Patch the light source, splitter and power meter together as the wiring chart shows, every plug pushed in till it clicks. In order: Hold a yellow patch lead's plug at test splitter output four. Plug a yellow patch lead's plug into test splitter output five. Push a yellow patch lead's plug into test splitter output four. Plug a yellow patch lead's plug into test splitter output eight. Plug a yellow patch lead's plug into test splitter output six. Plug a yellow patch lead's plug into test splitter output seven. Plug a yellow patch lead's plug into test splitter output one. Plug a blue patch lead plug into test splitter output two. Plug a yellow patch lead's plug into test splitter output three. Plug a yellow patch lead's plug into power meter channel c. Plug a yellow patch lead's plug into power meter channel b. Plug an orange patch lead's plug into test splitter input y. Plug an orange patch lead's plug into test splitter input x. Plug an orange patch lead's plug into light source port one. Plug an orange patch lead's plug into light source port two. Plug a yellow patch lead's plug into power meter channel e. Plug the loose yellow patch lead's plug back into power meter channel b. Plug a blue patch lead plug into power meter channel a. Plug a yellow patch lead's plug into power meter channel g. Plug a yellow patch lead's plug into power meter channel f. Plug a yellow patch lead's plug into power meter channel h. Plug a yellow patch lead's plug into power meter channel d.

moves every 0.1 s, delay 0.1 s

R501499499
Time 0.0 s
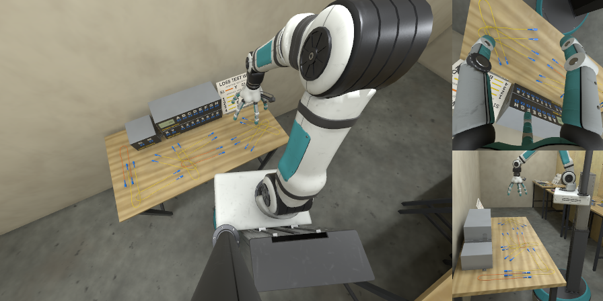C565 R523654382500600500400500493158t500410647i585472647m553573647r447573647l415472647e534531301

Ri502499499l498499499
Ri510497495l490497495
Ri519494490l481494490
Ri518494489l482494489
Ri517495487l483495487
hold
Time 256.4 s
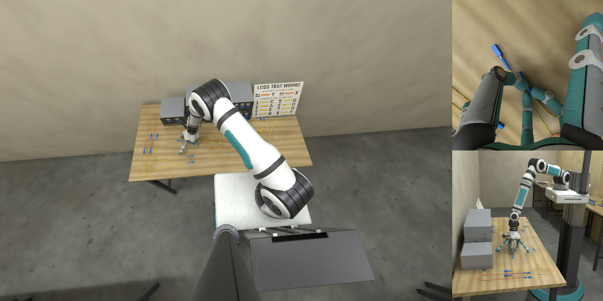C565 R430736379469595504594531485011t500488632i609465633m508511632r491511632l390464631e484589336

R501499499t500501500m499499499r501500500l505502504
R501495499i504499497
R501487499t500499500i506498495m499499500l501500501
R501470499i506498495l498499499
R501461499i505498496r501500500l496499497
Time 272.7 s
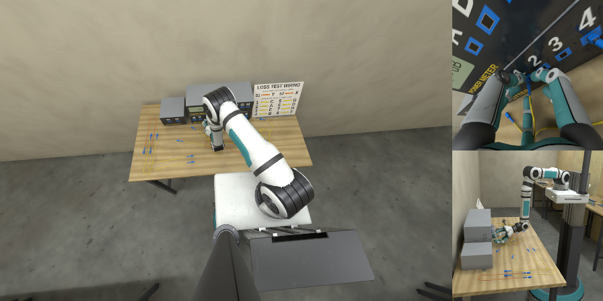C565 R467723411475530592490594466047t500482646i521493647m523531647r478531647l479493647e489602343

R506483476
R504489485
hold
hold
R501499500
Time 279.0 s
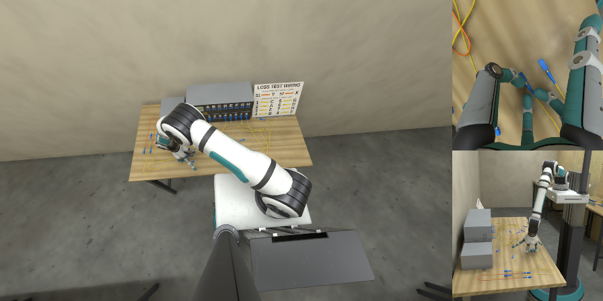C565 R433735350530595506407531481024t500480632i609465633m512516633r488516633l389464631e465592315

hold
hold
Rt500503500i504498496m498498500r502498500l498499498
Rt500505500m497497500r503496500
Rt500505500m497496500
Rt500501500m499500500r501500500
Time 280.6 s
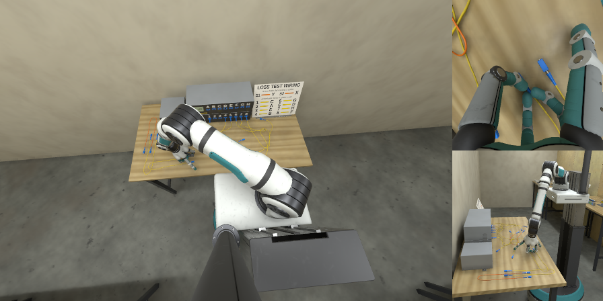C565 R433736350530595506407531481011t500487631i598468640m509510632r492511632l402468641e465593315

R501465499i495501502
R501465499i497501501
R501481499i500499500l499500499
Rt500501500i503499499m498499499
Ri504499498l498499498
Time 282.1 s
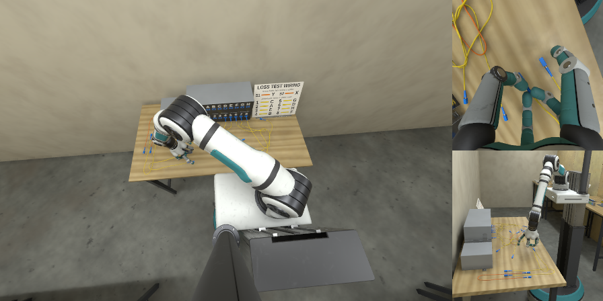C565 R433724350530595506407531481010t500487632i567478652m508510632r491511632l431478652e468583314

hold
hold
Ri485504499l515505499
Ri485504499l515505499
Ri491503499l506502499
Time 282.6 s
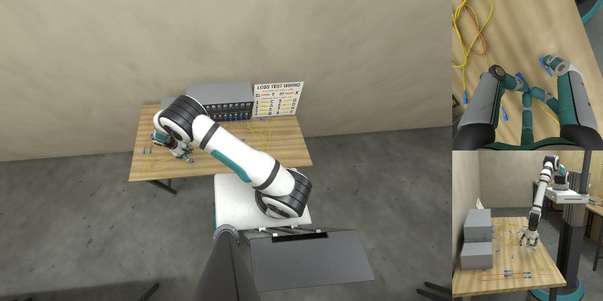C565 R433724350530595506407531481009t500489631i550484653m508510632r491510632l448483653e468583314

Ri487504498l515505497
Ri488504498l514504497
Ri488504498
Ri489504498l510503498
Ri490503498l509503498
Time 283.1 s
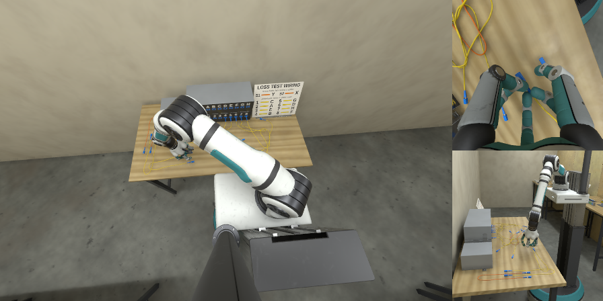C565 R433724350530595506407531481009t500489631i530490650m508510632r491510632l469490650e468583314

Ri490503497l509503498
hold
hold
hold
Rt500496508i494502500l506502500
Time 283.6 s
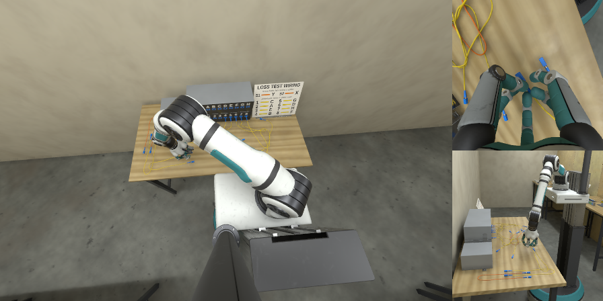C565 R433724350530595506407531481009t500489631i518494647m508510632r491510632l479493648e468583314

hold
Rt500496507i494502500l506502500
Rt500494507i494502499l506502500
Rt500493507i495502499l506502499
Rt500492507l506502498
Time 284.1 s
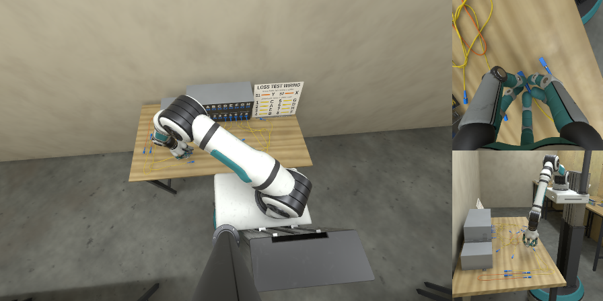C565 R433724350530595506407531481013t500483641i512496647m508510632r491510632l486495648e468583314

hold
hold
hold
Rt500501498i488503493m504505499r496505499l513504492
Rt500502497m507510507r494510507
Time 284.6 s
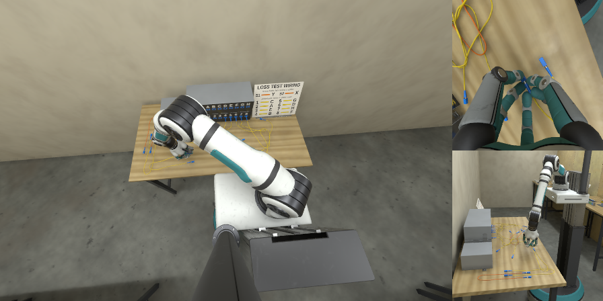C565 R433724350530595506407531481019t500475648i510497647m508510632r491510632l489496648e468583314

Rt500501496m506510507r494510507
Rt500500499m505508505r495508505l511501494
Rt500499501m503505504r497505504
Rt500499502
Rm501501503r499501503
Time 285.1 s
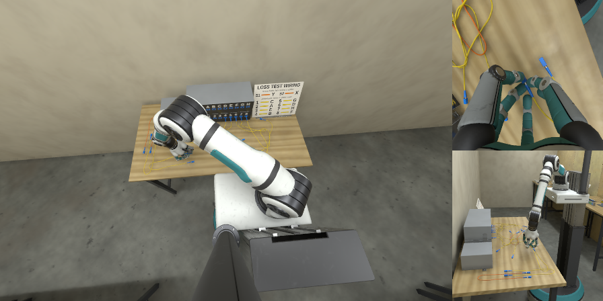C565 R433724350530595506407531481036t500476645i509499646m516522639r484521639l491498646e468583314

hold
hold
Rt500508501
hold
Rt500508500
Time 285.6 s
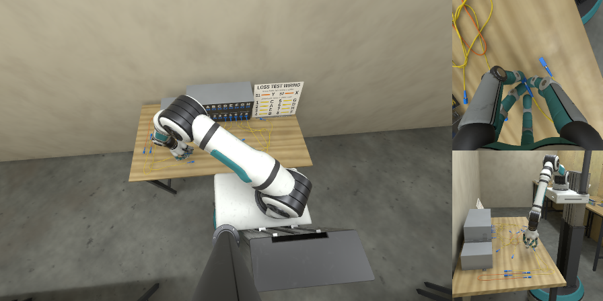C565 R433724350530595506407531481037t500477647i509499646m517523642r483523642l491498646e468583314

Rt500509498
Rt500511497
Rt500510496
hold
hold
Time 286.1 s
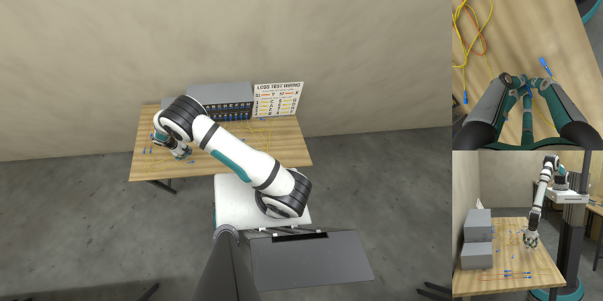C565 R433724350530595506407531481031t500487647i509502646m517523642r483523642l491501646e468583314

hold
R507492506502497499500
R512486513505493497500
R515485518508486493500
R517489520511479490500
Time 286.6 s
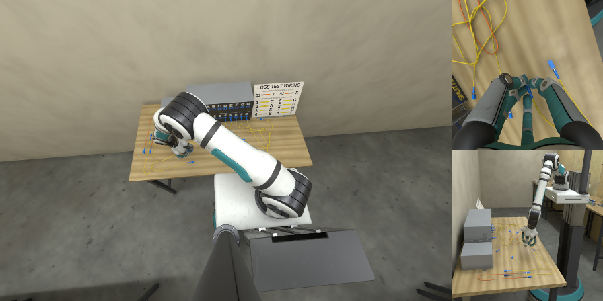C565 R436720354532594513409535476030t500487647i509502646m517523642r483523642l491501646e469581314

R518493522513477488500
R519495523513476487500
R521498524511476487500
R521499525511476487500
R522500526511476487500
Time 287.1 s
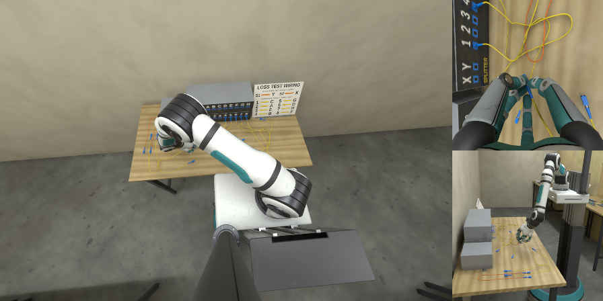C565 R446717368539579547436560451030t500487647i509502646m517523642r483523642l491501646e468580312

R523500527510475487500
R525500528508475487500
R525500529507476488500
R525500530507477490500
R526500530506478491500
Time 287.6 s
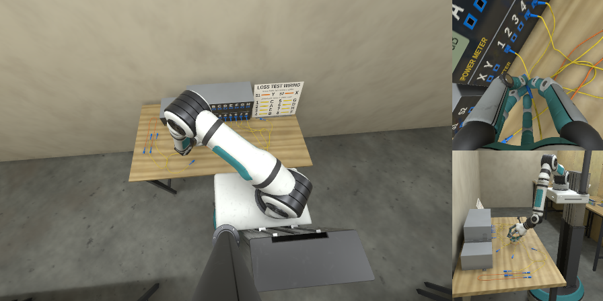C565 R458717385528562573478578442030t500487647i509502646m517523642r483523642l491501646e470582317

R526500530504479493500
R525502530503480495500
R525506529502481496500
R524510528501483497500
R521513523501489499500
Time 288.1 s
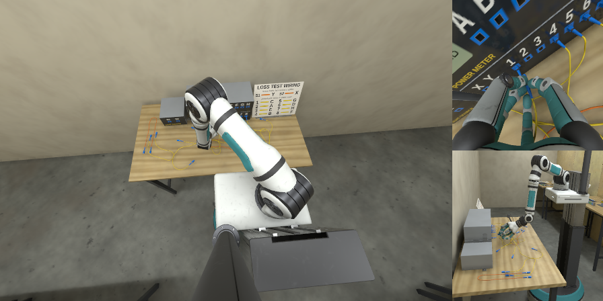C565 R471719402505556583508582444030t500487647i509502646m517523642r483523642l491501646e481584331

R516514517
R509509508
hold
hold
hold
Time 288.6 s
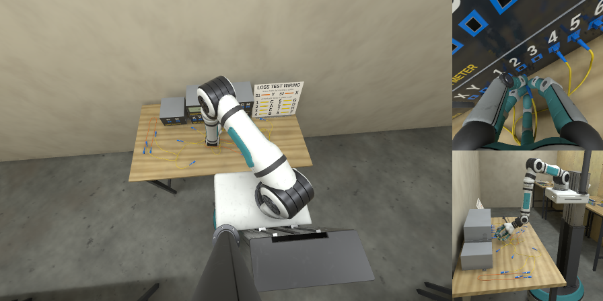C565 R476724408500556583512583445030t500487647i509502646m517523642r483523642l491501646e488589339

R501499500
hold
hold
hold
hold
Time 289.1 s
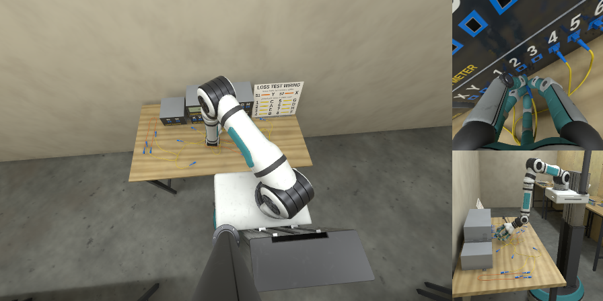C565 R476724408500556583512583445030t500487647i509502646m517523642r483523642l491501646e488589339

hold
hold
hold
R502499505501499502500
R502499511502499504500
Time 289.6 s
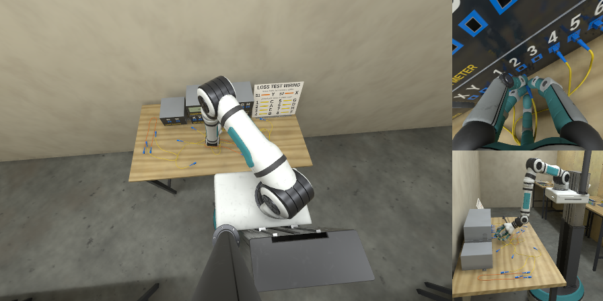C565 R475724408499555583512583445030t500487647i509502646m517523642r483523642l491501646e488589339

R502499511501499504500
R501498507
R500498504
R500498503501500500500
R501499503507500500500
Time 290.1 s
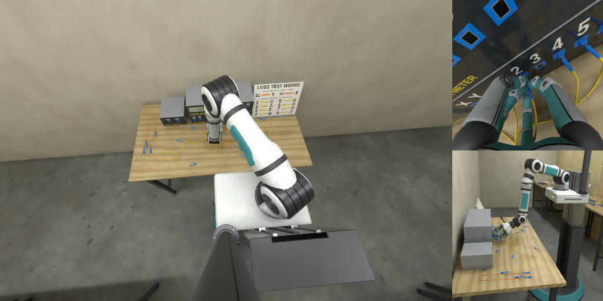C565 R475724413496554584509584446030t500488646i509502646m517523642r483523642l491501646e491590342

R501500503513499501500
R501501503516499502500
R500500503515499502500
R501499503510500501500
Rt500494501
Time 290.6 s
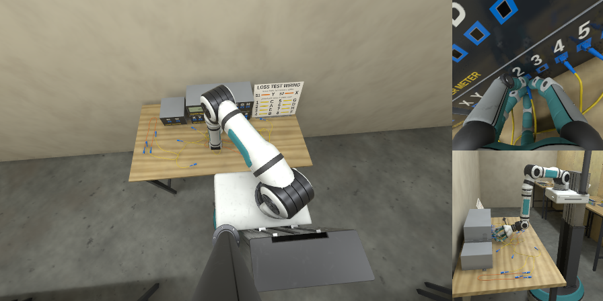C565 R476724414494535593508593465029t500490646i509503645m517523642r483523642l491503645e488601343

Rt500488502
hold
Rt500496501
Rt500503500
Rt500509500m496495501r504495501
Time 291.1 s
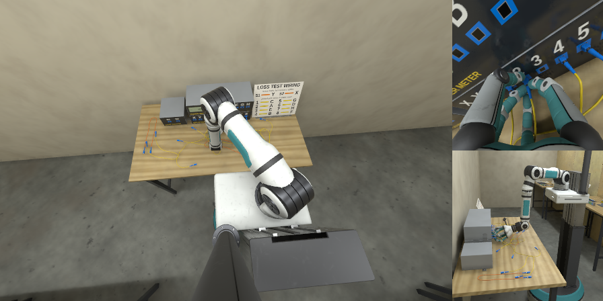C565 R476724414495534594508594467036t500479647i509503645m517523642r483523642l491503645e488602343

Rt500509500
Rt500509499m496495501r504495501
Rm496495501r504495501
Rt500505499m496495501r504495501
Rt500507497m496495500r504495500
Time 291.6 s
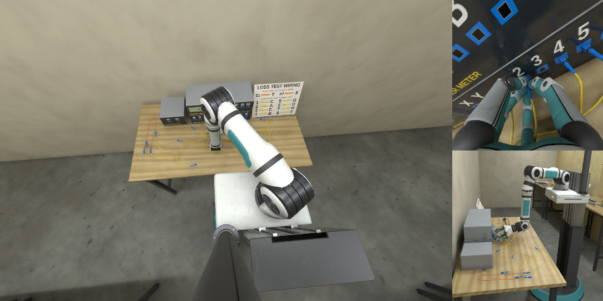C565 R476724414494534594508594467018t500490648i509503645m512516644r488516644l491503645e488602343

Rt500509496m496495500r504495500
hold
Rt500502498m497494500r503495500
Rt500503497m497494500r503494500
Rt500505496
Rt500508495m497494500r503494500
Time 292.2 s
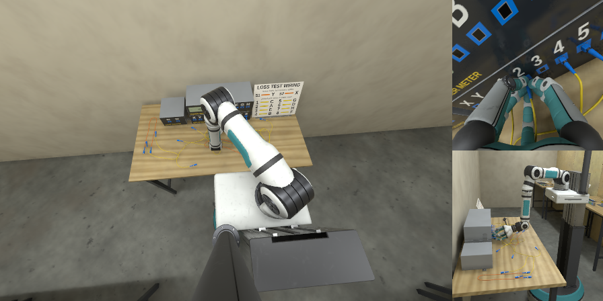C565 R476724414494534594508594467014t500489647i508502646m509515647r491515647l491502645e488602343

Rt500510494
Rt500512494m497494499
R500498505
R500498507
R500497509t500501500m497492497r504492497
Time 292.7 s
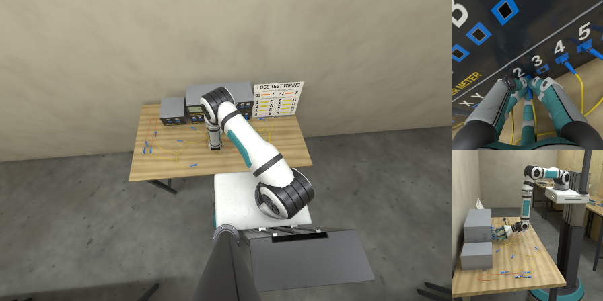C565 R475724415495534594508594467012t500492647i509503645m508515650r492515649l491503645e488602343

R500498510t500501500
R500498509t500502500r503492497
Rt500504499
Rt500505498
Rt500505497
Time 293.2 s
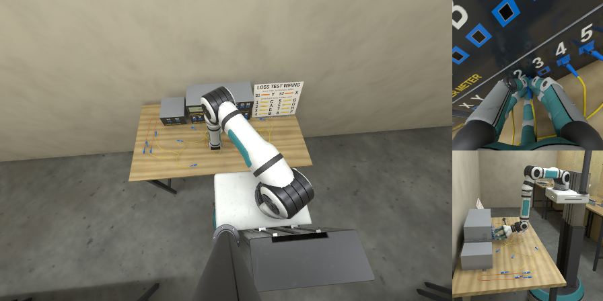C565 R475724416495533594508594467011t500491647i509503646m507514650r493514649l491502645e488603344

hold
R501498503
R501498501500500500500
R501498499t500501499
R502498497500500500500t500502499
Rt500504498
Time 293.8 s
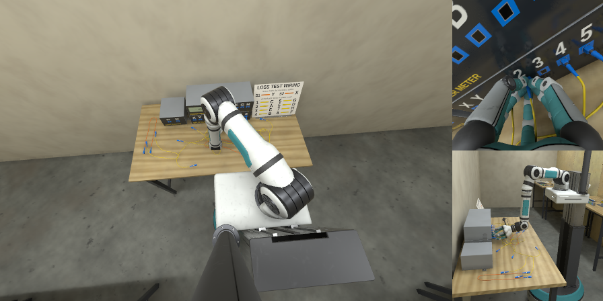C565 R475724415494534594509594467011t500490648i509501646m507513650r492513649l491502646e488602343

Rt500507496i489500494l511499494
Rt500510494
Rt500512493
R501498498t500498497i506498501m505504500r495504500l494498501
Rt500493498
Ri506497501m505504500r495504500l494497501
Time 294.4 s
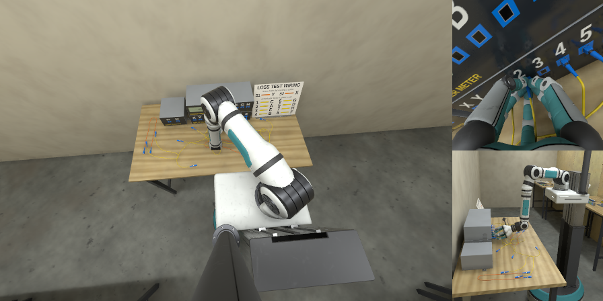C565 R476724414494534594509594467012t500490646i509501646m508514650r492514649l490501646e488602342

Rt500489501i506497500m504505500r496505500l494497500
Rt500495502i505496500m504505500r496505500l495496500
Rt500498502i505496500m504505500r496505500l495496500
Rt500502501i505496500m504505500r496505500l496496500
Rt500502500m504505499r496505499
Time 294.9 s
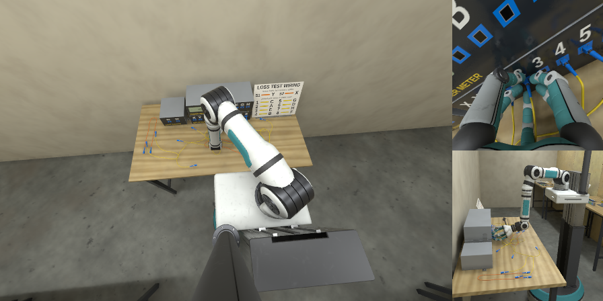C565 R475724414494534594509594467031t500480646i518496646m515520649r485521649l481496646e488602343

Rt500503500m504505499r496505499
Rt500501500m504505499r496505499
Rt500499500m504505499r497505499
Rm504505499r497505499
hold
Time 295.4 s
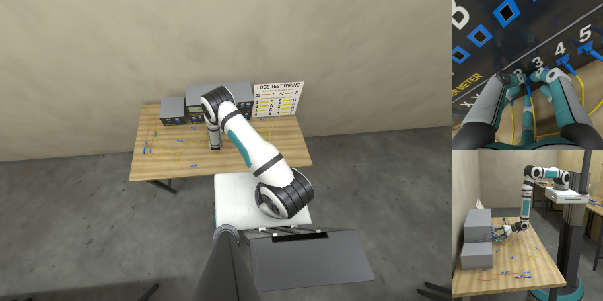C565 R475724414494534594509594467041t500483647i521493646m520528648r480528648l479493646e488602343

R501497497
R502491487
R502484478
R502481474
R502483476
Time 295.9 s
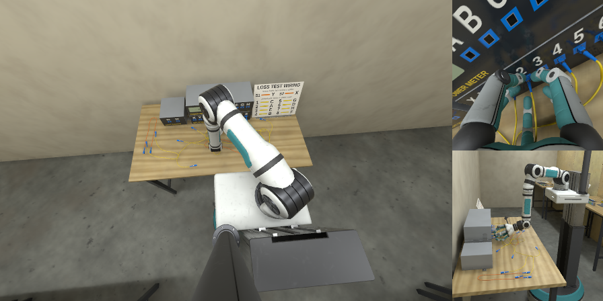C565 R476720409494534594509594467048t500481647i521493646m523531647r477531647l479493646e487598341

R502490486
R501497495
hold
hold
R499497495497501495500t500487500i536488507m502503497r498503497l464488507
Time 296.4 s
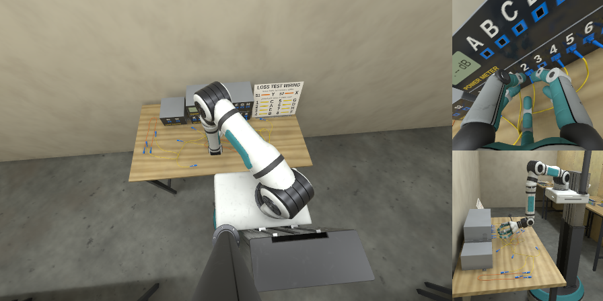C565 R476716403494534594509594467048t500481647i521493646m523531647r477531647l479493646e485593338

R497494490493503489500t500480493i591470483m500500493r500500493l408470483
R495492486488505484500t500487490m497497490r502497490
R494492485483507481500t500498488m495494489r504494489
R493491484479507484500t500505492m494492492r505493492
R493491484476506489500t500507496m494492496r506492496
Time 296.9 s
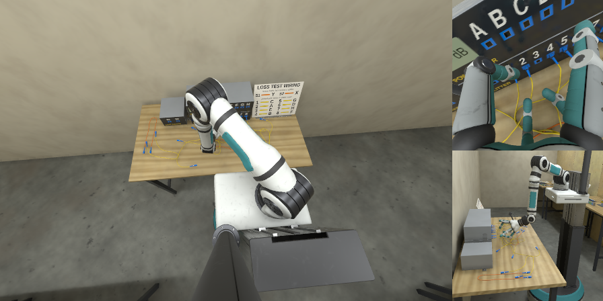C565 R474714398510549587526583451053t500466637i607465634m520528637r480528636l392465634e481583331

R494491484474505495500t500506499m494492499r506491499
R494491484473503500500i501500499m497495500r503496500
R495491485474502506500t500503500m497495500r503496500
R495491485476501510500t500503500r502497500
R496492486479499513500t500504500
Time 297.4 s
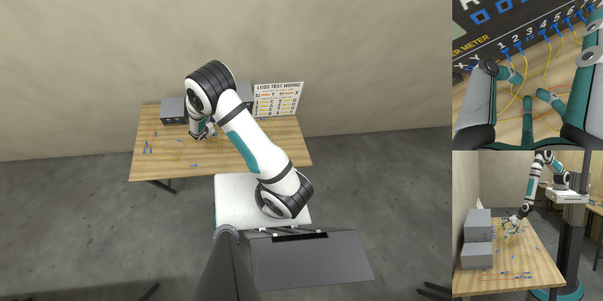C565 R470711388517584552525547415030t500475633i612464629m513517633r487518633l389464631e490564325

R497493487483498515500t500503499m499499499r501499499
R497493488488498514500t500505498i498501502m498497498r502498498l501500500
R497493488492497511500t500500499i501500500m499500500r501500500l499499498
R499496490495498507500t500501499i499500501m499499499r501498499l499499499
R501498495t500500501i501500499m501501501r500500501l496499496
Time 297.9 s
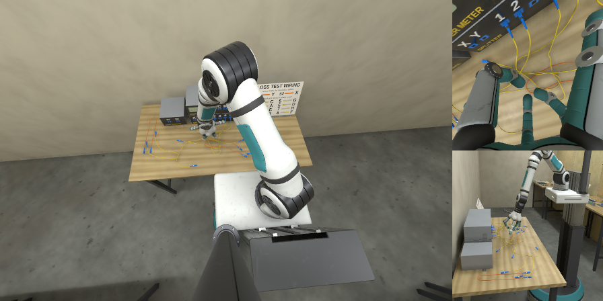C565 R467708381496595531520531407023t500480632i612464630m511515632r489516632l391465633e497557325

hold
Ri503499497
Rl496499496
Rl496499496
Ri502499498
B499504500
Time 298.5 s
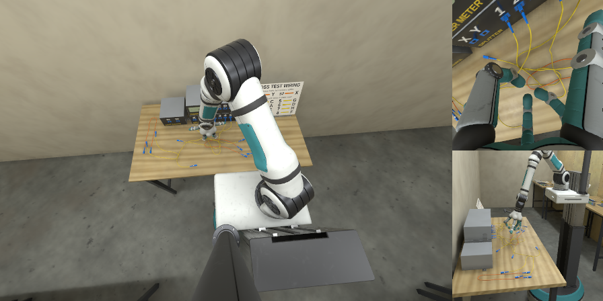C565 R467708380494595529520530407024t500480633i612464630m512516633r489516633l390465632e498556325

B498510500
B497516500
B496522501
B495529501
B494534500
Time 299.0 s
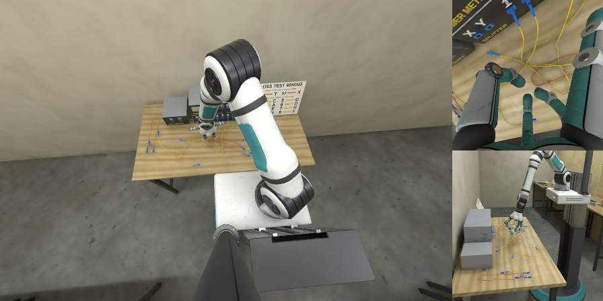C565 R466708380493595529520530407024t500480633i613463629m512516633r489516633l390465632e498557325

B492539500
B491543501
B491547501
B491550501
B490553501
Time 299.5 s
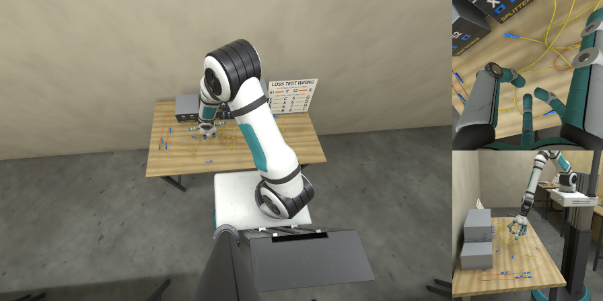C565 R466708380494595529520530407024t500480633i613463629m512516633r489516633l390465632e498556325

B490554501
B490554501
B490554501
B489554501
B490552501
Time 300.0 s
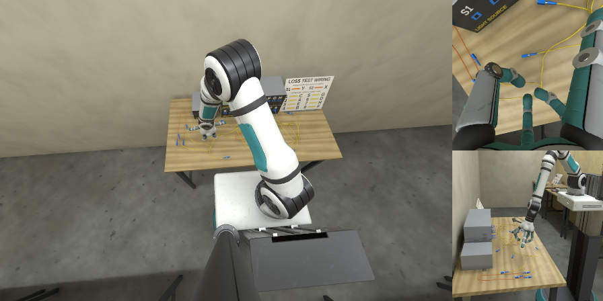C565 R467708380494595529520530407024t500480633i613463629m512516633r489516633l390465632e498556325

B491550501
B491547501
B491543501
B493538501
B494533500
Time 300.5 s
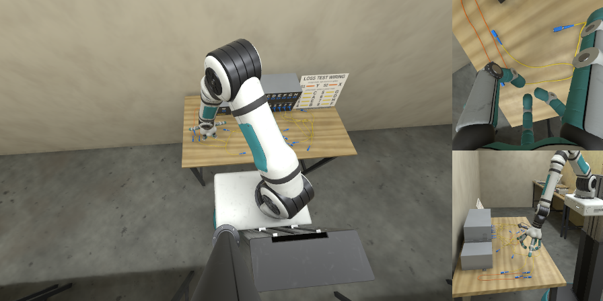C565 R467708380494595529520530407024t500480633i613463629m512516633r489516633l390465632e499556325

B495528500
B496522500
B497516501
B498509501
hold
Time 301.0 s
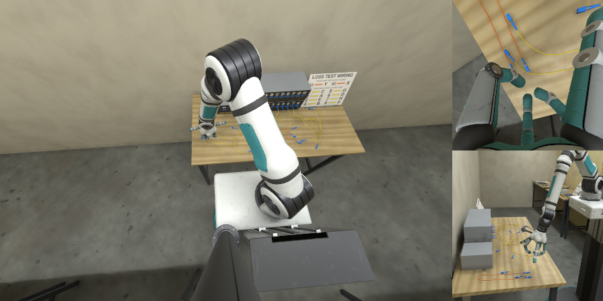C565 R468708380494595529520530407024t500480633i613463629m512516633r489516633l390465632e499556325

hold
R501499499
hold
hold
hold
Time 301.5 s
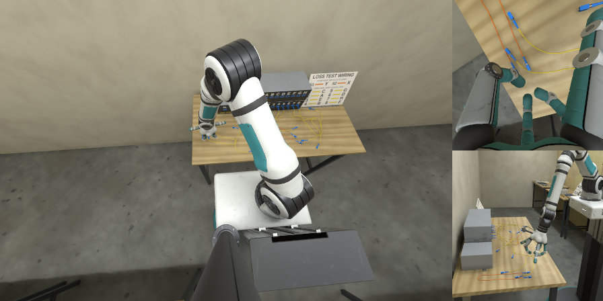C565 R467708380494595529520530407024t500480633i613463629m512516633r489516633l390465632e498556325

hold
R501504509
R501509521501501499500
R501514533
R501517541500501499500
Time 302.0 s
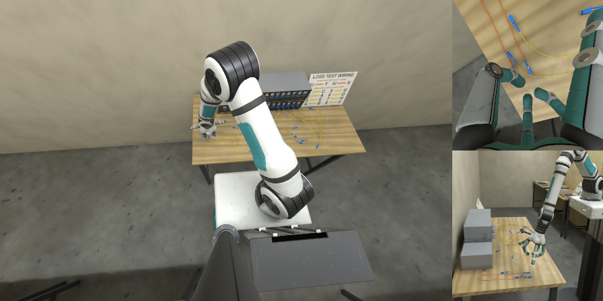C565 R467710385494595530520530407024t500480633i613463629m512516633r489516633l390465632e498559328

R501518544
R501518544
R501518544
R501517542500499501500
R501514534501499502500
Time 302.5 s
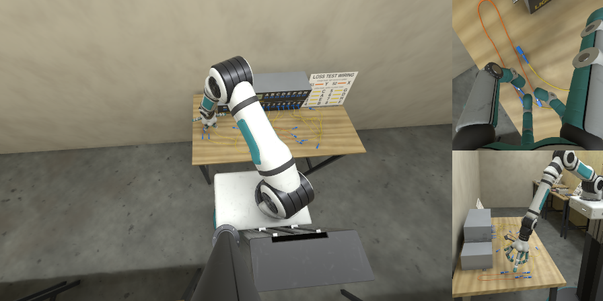C565 R467720408496596529519529406024t500480633i613463629m512516633r489516633l390465632e499576340

R501509525502500502500
R502504512
R501500503
hold
hold
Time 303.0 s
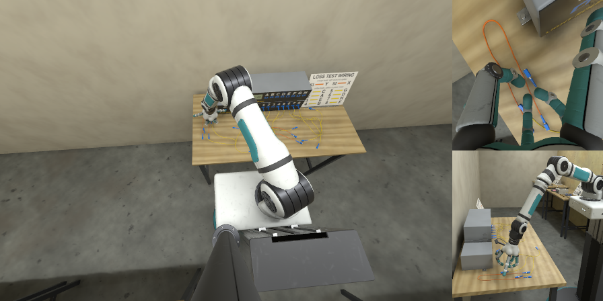C565 R467725420494595530519531407024t500480633i613463629m512516633r489516633l390465632e500585345

R501508498
R502517498
R502521498
R501519499
R501515498
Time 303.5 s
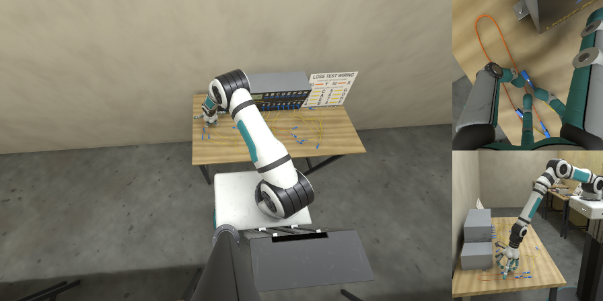C565 R467732419494595530519531407024t500480633i613463629m512516633r489516633l390465632e499590346

R501509498
hold
R501501499500501500500r499501500
Rr499502501
Rm500501500
